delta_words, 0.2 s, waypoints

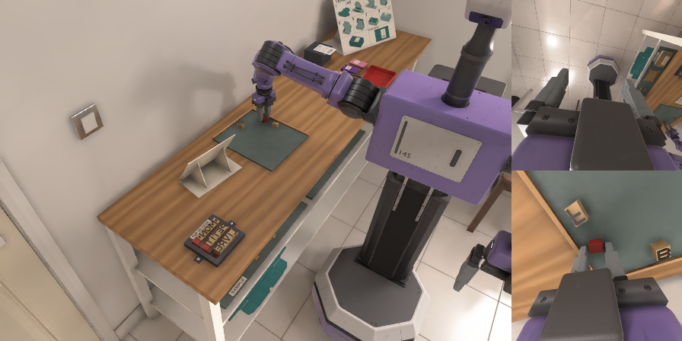R 35 999 1342, 0 100 0, -80 0 -60, 30. L 380 563 279, 0 100 0, -82 0 57, 94. Base. Camera 1033, 0 71 71, 100 0 0

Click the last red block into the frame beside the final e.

R up 2 close 13 L up 1 near 1 B501500500
